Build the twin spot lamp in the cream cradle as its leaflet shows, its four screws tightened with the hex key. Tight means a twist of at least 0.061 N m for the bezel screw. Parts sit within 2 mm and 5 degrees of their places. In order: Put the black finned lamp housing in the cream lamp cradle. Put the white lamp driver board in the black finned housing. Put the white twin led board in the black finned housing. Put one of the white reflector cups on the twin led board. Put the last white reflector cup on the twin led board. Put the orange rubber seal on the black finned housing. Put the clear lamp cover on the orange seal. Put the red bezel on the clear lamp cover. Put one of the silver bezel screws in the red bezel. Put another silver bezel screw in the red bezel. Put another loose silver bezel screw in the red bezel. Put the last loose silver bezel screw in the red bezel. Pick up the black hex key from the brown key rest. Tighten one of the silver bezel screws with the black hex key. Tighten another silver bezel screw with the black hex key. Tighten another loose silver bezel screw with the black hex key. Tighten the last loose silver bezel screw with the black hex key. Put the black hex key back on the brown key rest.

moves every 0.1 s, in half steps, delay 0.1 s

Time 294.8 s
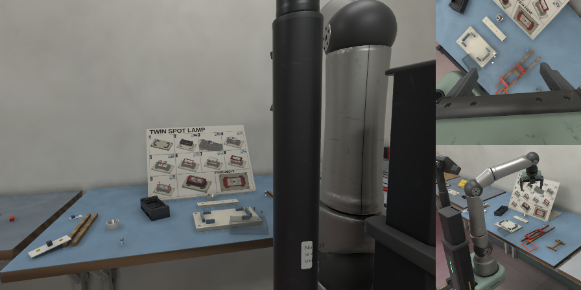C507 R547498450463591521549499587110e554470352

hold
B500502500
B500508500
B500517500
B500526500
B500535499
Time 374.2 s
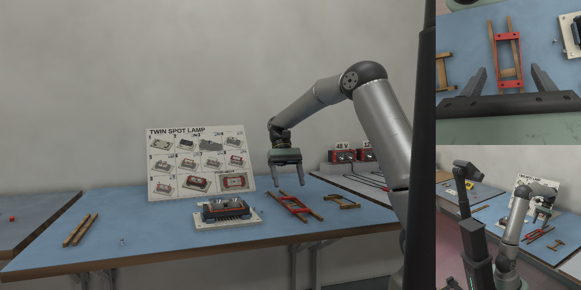C507 R558561453504584446400500492078e589482407

R502544472
R502544480
R501536490
R500526498
R500514500
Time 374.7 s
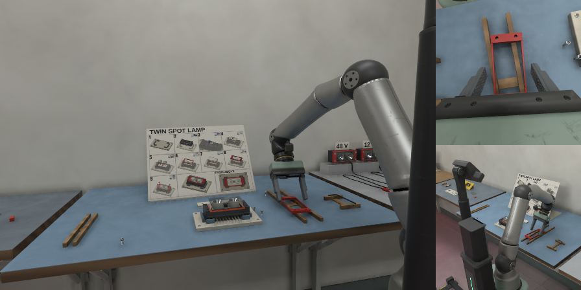C507 R558572448504584446400500492078e589481406

hold
R500500500
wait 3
R498500500
hold
hold
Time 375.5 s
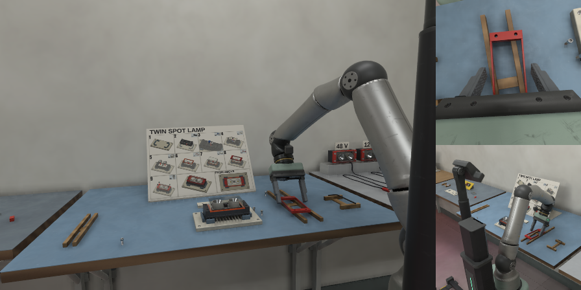C507 R558573448504584446400500492078e589482407

hold
R500500500500500500472
hold
hold
hold
R500492500
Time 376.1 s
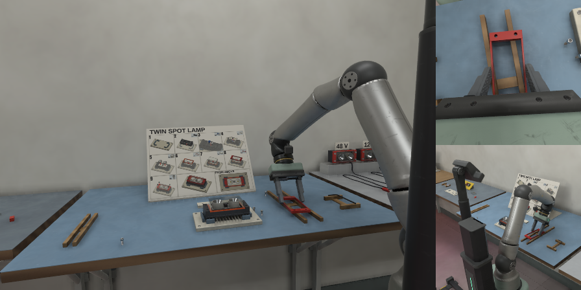C507 R558573448504584446400500492059e589482407

R500482500
R500468500
R500452500
R500448500
R500454500
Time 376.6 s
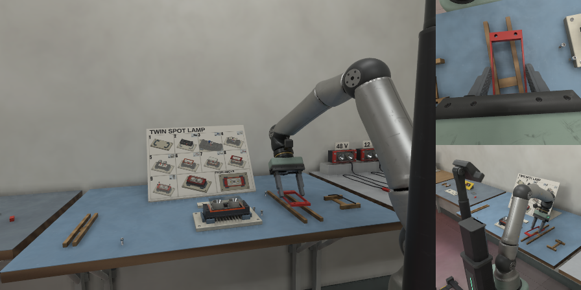C507 R558566448504584446400500492059e589480404

R500470500
R500486500
hold
hold
hold
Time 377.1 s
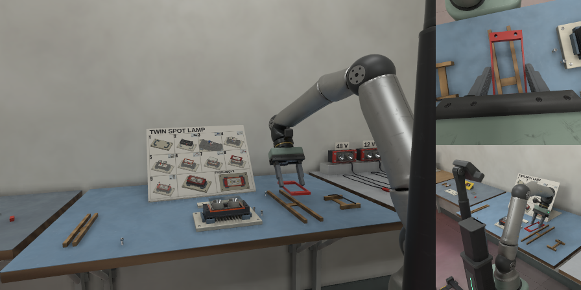C507 R558559448504584446400500492059e590479402

R486486495500516500500
R467472487500534500500
R444474478500548500500
R424484472500556500500
R415492469500560502500
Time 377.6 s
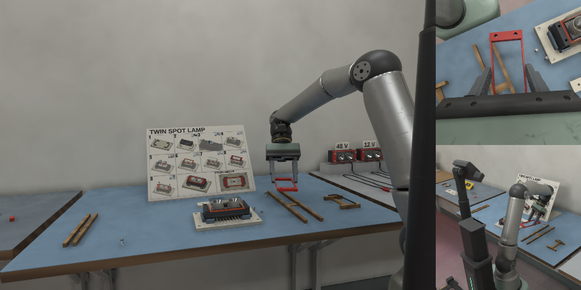C507 R548555445490584447402501520059e590478399

R415496469500562502500
R415500469500562500500
R415500471500562500500
R415500471500564502500
R418500472500562502500
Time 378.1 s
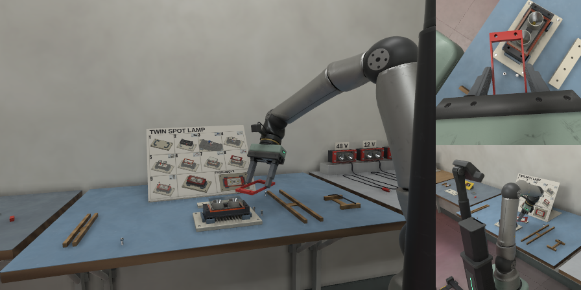C507 R525554436462584462430501571059e591474387

R418502472500562502500
R422506474500560500500
R438514479502552500500
R457522487502540500500
R479516494500522502500
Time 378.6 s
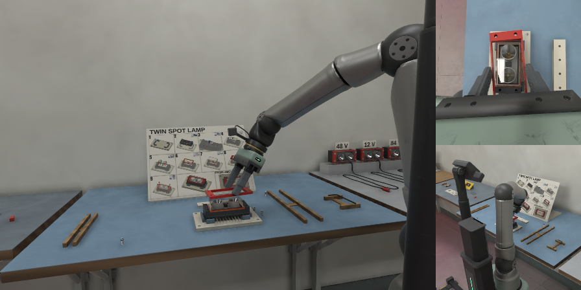C507 R505557429447584487476500597059e593472376

hold
hold
R500500500
R500500500502500498500
R498500498508500495500
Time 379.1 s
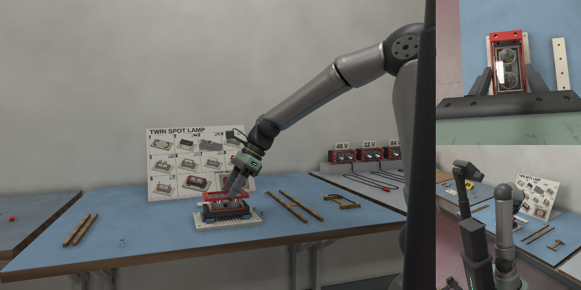C507 R504558429446584490482500598059e593471375

R498500496512500495500
R498502494514500495500
R498502496514500495500
R498506498510500497500
R500510500
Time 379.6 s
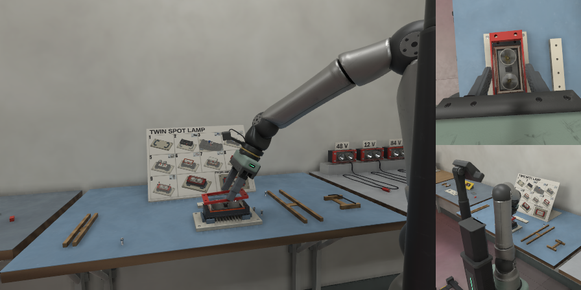C507 R503558428450587499482490598059e594471373

R502508504
R504504506498500500500
R504508506492500503500
R502512504484500505500
R500518502484500505500
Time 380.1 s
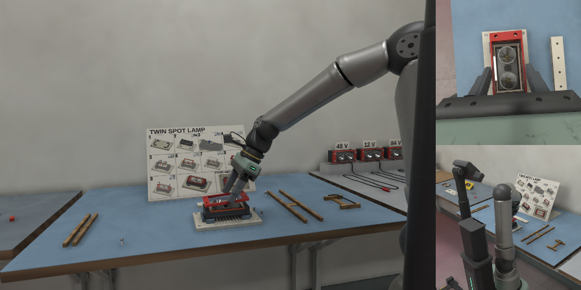C507 R504561428449586496482494598059e593471374

R500520500490500505500
R500514498
R500512498
hold
hold
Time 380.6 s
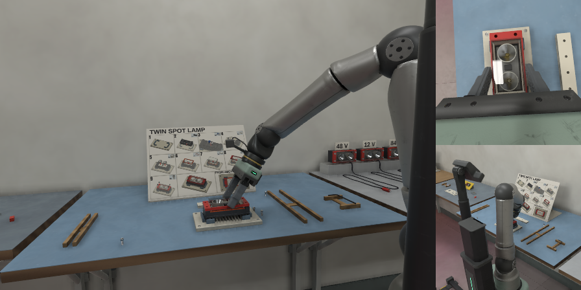C507 R504565429446584491482499598059e591472378

hold
R500502500500500500514
R500502500500500500513
hold
hold
R500486500
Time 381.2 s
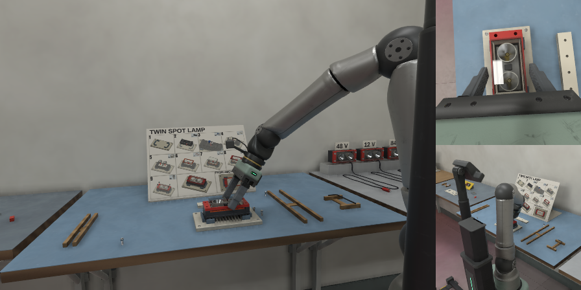C507 R504565428446584491482500598072e591472378

R502464502
R512450503
R527450506
R528462504
R516482503
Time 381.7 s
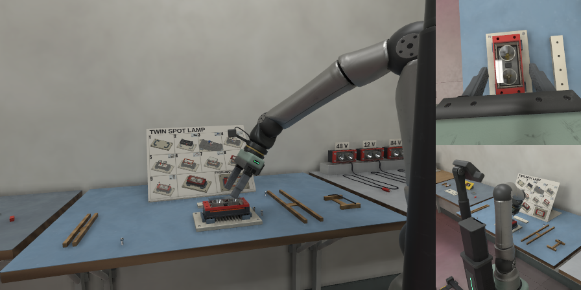C507 R507556429446584491482499598072e594471373

hold
hold
hold
R527500506500500500468
R557502513
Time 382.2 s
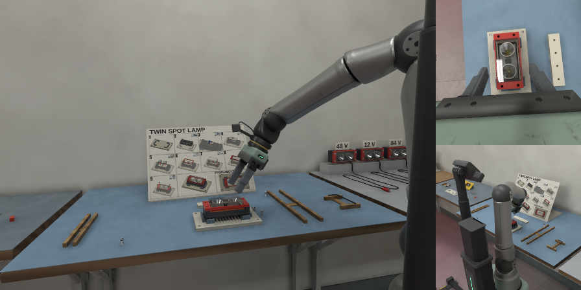C507 R509553430446584491482499598070e596471372

R582506520
R590516523498500500500
R570532517
R541544509
R516532505
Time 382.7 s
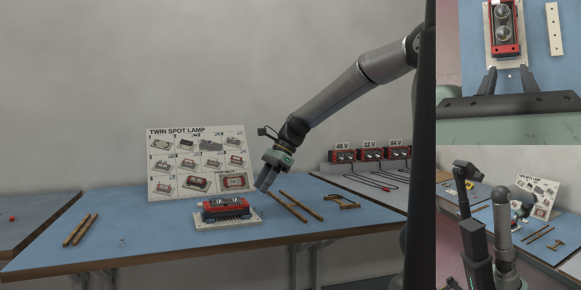C507 R529558434446584490482500598040e600470368

R506512502
hold
hold
R494520500500498500486
R490542499
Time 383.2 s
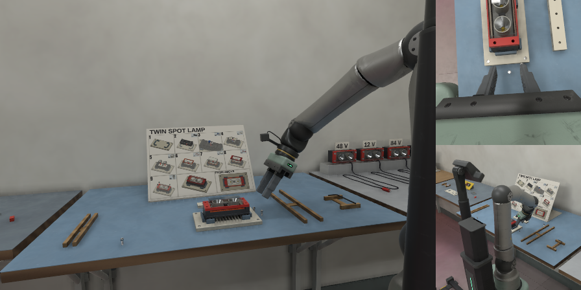C507 R530562435446584490482500598040e599470369

R490548499
R494540496
R496532498
R500524498
R500514500
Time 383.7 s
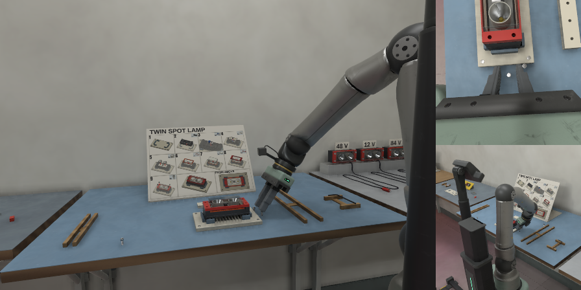C507 R528573434446584490481500598026e596471376

hold
R500500500
hold
R500500500500502500474
hold
hold
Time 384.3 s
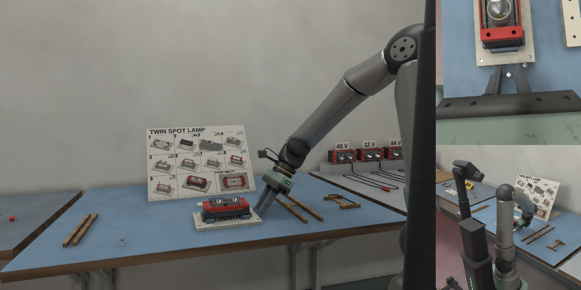C507 R528574434446584490482500598007e596471376

hold
R500498500
R500488500
R500474500
R500460500
R500450500
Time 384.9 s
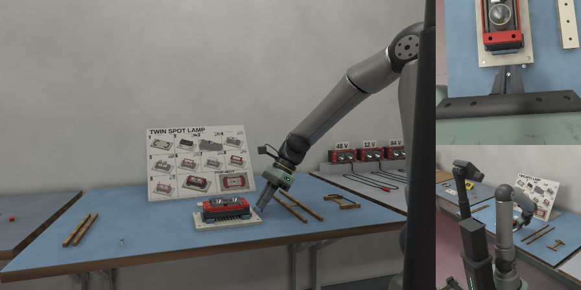C507 R528570434446584490482500598007e596471375

R500450500
R500460500
R500478500
hold
hold
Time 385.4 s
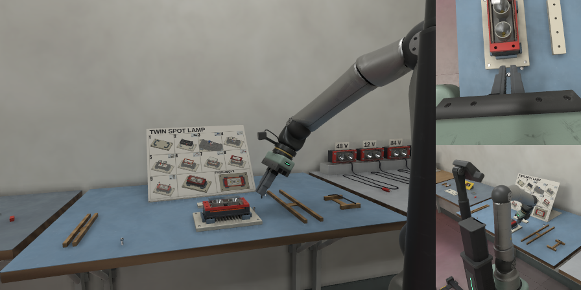C507 R528560434446584490482500598007e599470369

R494476500
R484454499
R457448495
R431454491
R415472491
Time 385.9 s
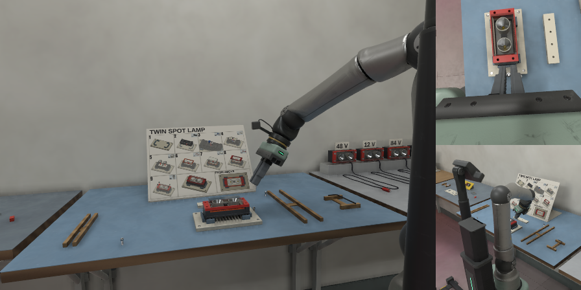C507 R522551434446584490482500598007e599470368

R407488491
R401498490
R403504490
R407516491
R417530491
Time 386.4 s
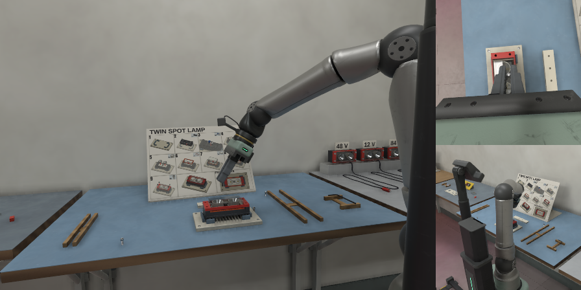C507 R496549431447584490482500598007e591472377

R443542493
R472548498
R490532499
hold
hold
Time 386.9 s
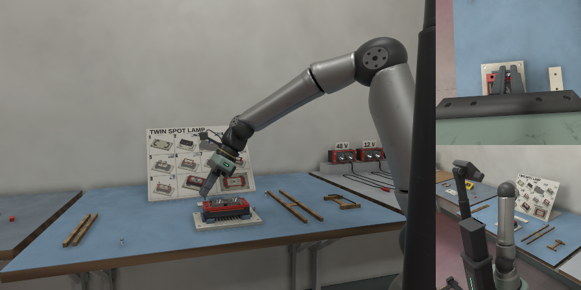C507 R485558429446584490482500598007e583475385

hold
R500506502500498500500
R500512502
R500514500
R500510500
R500506500
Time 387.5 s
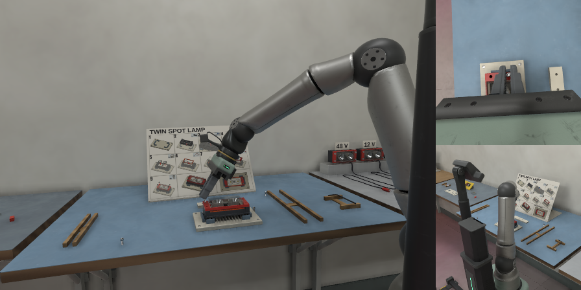C507 R485560430446584490481500598007e583475386

hold
hold
hold
R500506500
R500510500500500500514
R500506500500500500513
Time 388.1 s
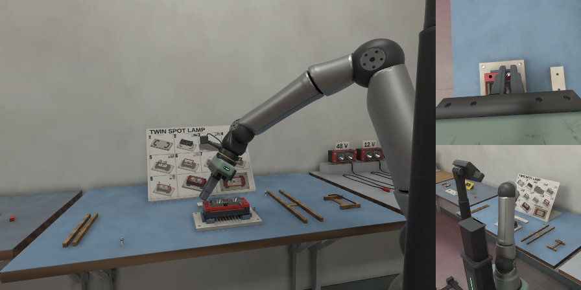C507 R485561430446584490481500598007e582475386

hold
hold
R500498500
R500480500
R502462502500500500520
R506450502
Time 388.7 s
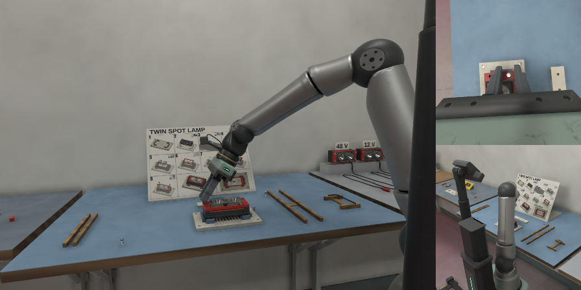C507 R485561430446584490481500598020e583475386

R510448501
R508466501
hold
hold
hold
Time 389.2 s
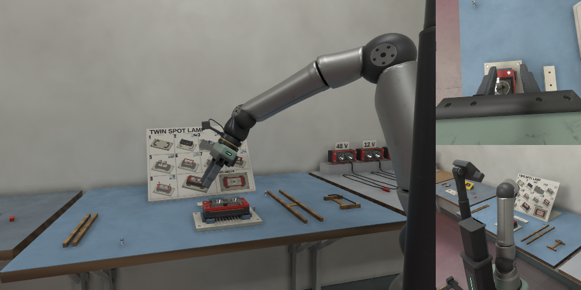C507 R487551430446584490481500598040e586474382

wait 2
R525500506
R551500514
R574498522
R586500527
R595500529
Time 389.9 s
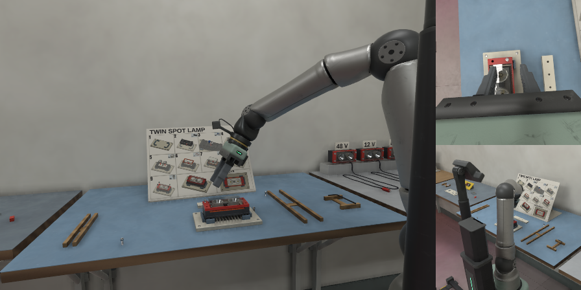C507 R496551433446584490481500598040e590472379

R597504528500500502500
R592518527
R582532524
R556544518
R529548508
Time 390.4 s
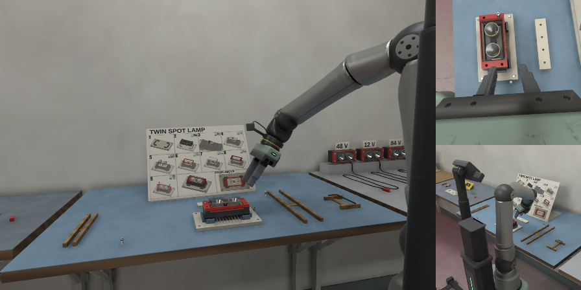C507 R522555440445583490481500598040e596471374

R510532503
hold
R500500500
hold
R498504500500500500474
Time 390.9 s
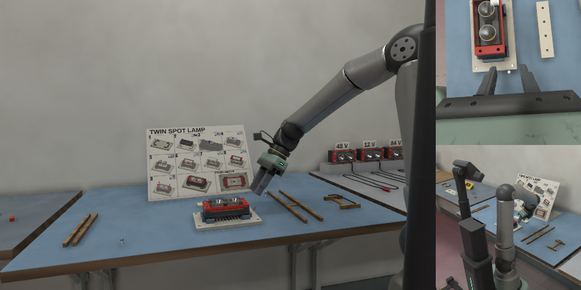C507 R525561442445583490481500598040e596471377

R494522498
R488540497
R490544497
R496542498
R498532500
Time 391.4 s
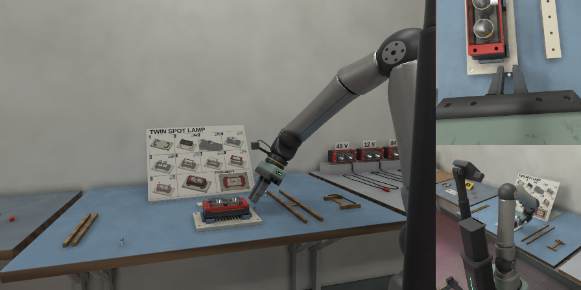C507 R523569441445583490481500598014e594472380

R500524500
R500514500
hold
hold
hold
R500500500500500500486
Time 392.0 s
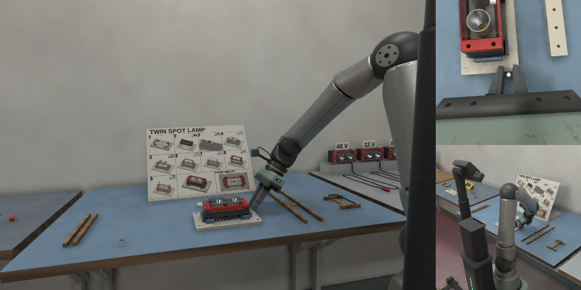C507 R523574441445583490481500598014e593473383

hold
hold
hold
R500492500
R500482500
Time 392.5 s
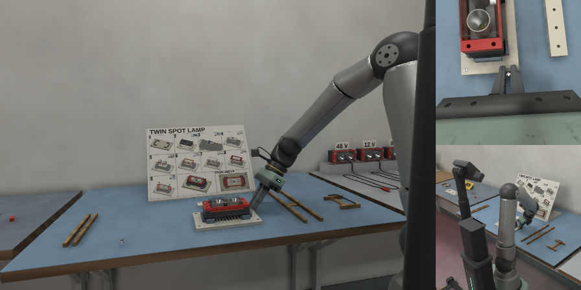C507 R523574441445583490481500598007e593473383

R500468500
R500452502
R500448500
R500454500
R500470500
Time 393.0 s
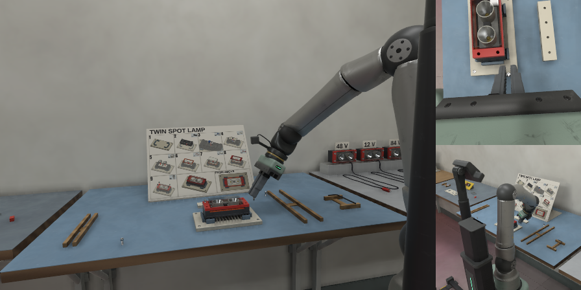C507 R523563441445583490481500598007e595472378

hold
R500498500
hold
hold
R496478498
R487456493
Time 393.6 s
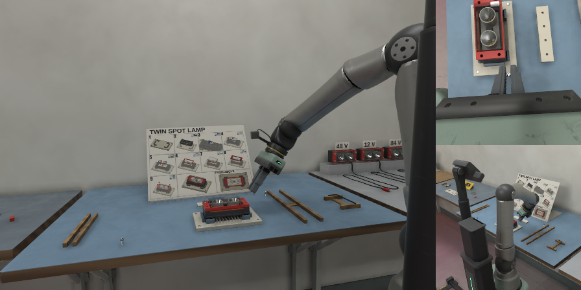C507 R523559441445583490481500598007e596471376

R464448481
R441454469
R427470460
R418488456
R416498455
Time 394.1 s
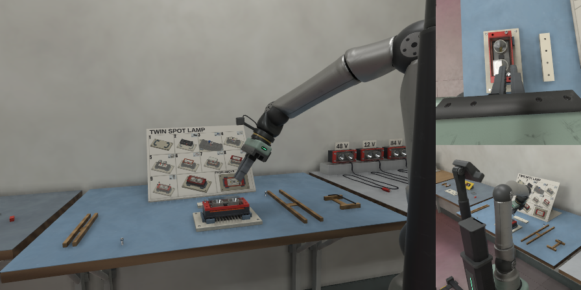C507 R509548433445583490481500598007e596471373

R416502455
R420516456
R429532462
R454542474
R477544486
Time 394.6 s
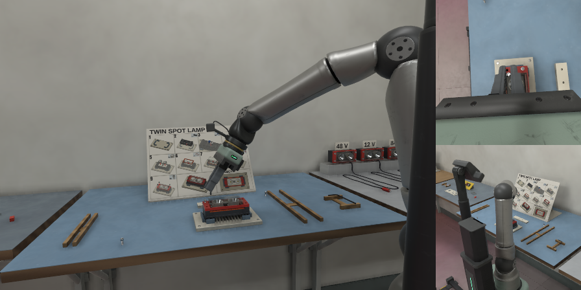C507 R488553422445583490481500598007e589472377

R492528495
R498510498
hold
hold
R502506500
R502514502
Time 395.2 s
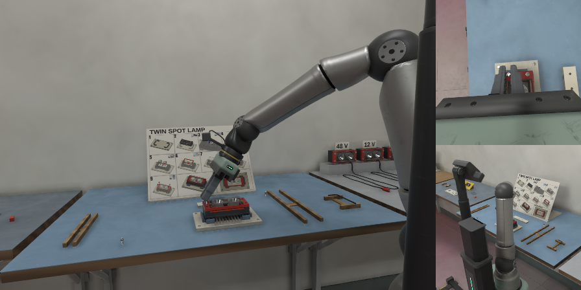C507 R487558421445583490481500598007e587473380

R500514502
R498512500
hold
hold
R502500500
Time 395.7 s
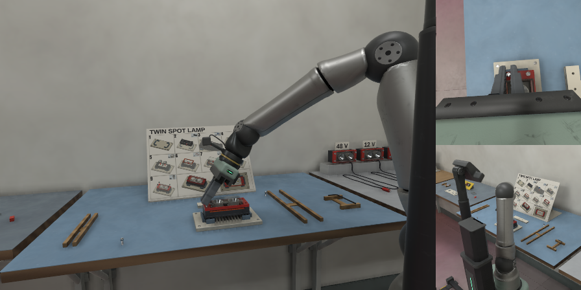C507 R486561421445583490481500598007e586473381

hold
hold
R500504500
R500508500500500500514
R500506500500500500512
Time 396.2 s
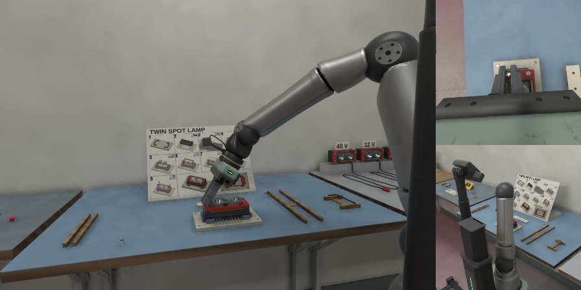C507 R487562421445583490481500598010e586473381

R500502500
hold
R500498500
R500480500
R500460500500500500521
R506448500
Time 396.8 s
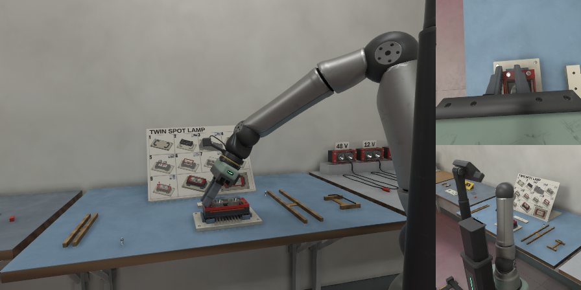C507 R487561421445583490481500598019e586473381

R510450503
R508468503
hold
hold
hold
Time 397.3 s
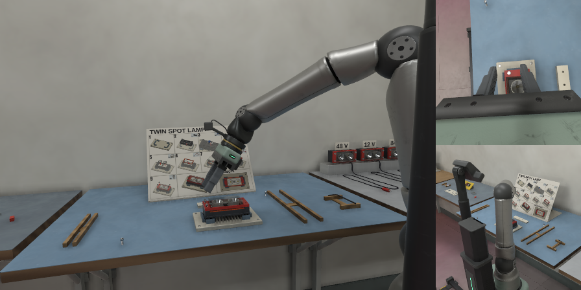C507 R488551421445583490481500598040e589472377

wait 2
R473500488
R446500474
R423500462498500502500
R410498457
R402500456500500504500
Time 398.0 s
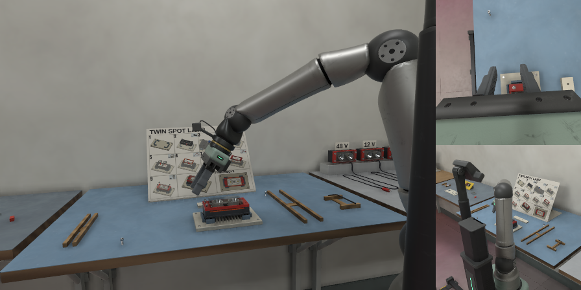C507 R478551416445583489481500598040e585473380

R402500454
R404498454500500504500
R404502454
R406514457498500504500
R413528461
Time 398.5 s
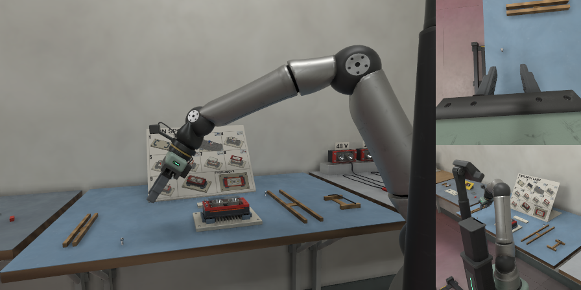C507 R451551403443581489481500598040e568479385

R442542473500502504500
R469550484
R490532495
R498512500
R502500500
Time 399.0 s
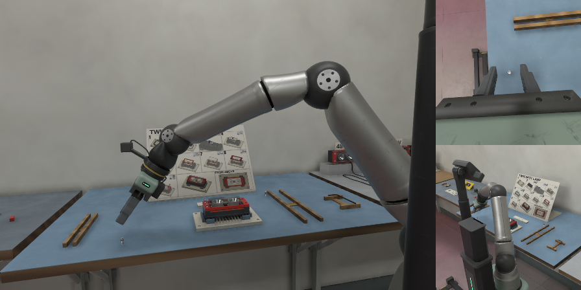C507 R437561397441580489482500598040e556485386

hold
R498504500500500500486
R492520499
R488538499
R490546499
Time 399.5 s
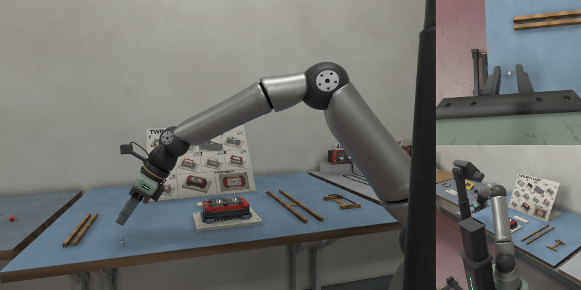C507 R436563397441580489482500598026e555486387

R494542498
R496534498
R498524500
R500514500
hold
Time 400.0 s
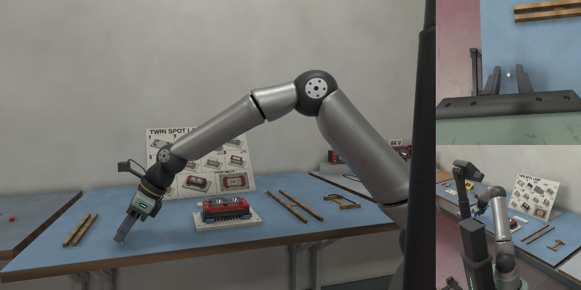C507 R435573396441580489482500598026e551489389

hold
hold
R502500500500500500474
hold
hold
hold
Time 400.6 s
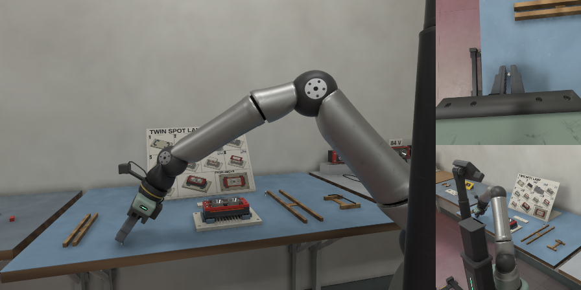C507 R435574396441580489482500598007e551489389

R500494500
R500482500
R500466500
R498452500
R498448500
